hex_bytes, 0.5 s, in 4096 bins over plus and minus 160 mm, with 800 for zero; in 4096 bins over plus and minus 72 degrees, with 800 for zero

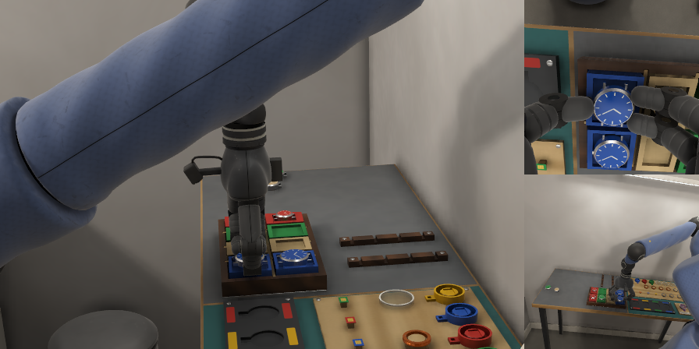R -40 512 1148, -1 100 0, -7 0 100, 33, tips 0 -29 158, 15 28 160, -15 27 160. Base. Camera 550, -1 32 95, 100 5 0

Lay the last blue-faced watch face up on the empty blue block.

800800800800800800BB08007B881080083E809800851806800800800
